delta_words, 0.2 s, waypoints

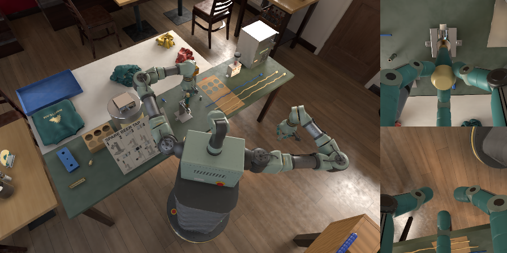R 586 1120 646, 0 100 0, -98 0 18, 31, tips 0 -24 147, 20 12 147, -20 12 146. L 15 1087 934, 0 100 0, -43 0 -90, 25, tips 0 20 146, 18 -10 146, -18 -10 146. Base. Camera 1385, 2 85 53, 100 -3 0

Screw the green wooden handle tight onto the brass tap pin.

R right 0 tipaway 0 close 1t500501500i500500500m499500500 L right 0 cw 36 close 15t500486494i483510490m518510491 B500500500
